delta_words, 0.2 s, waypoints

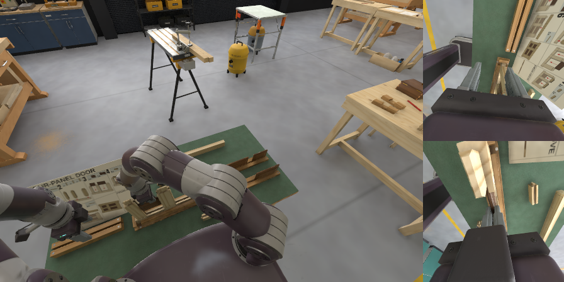R -269 748 305, 8 100 4, -40 0 92, 6. L -429 634 154, 1 100 0, -40 1 92, 54. Base. Camera 1699, 0 75 66, 100 0 0

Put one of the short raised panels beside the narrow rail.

R down 34 away 1 tipaway 0 close 6 L right 0 tipaway 0 B500500500
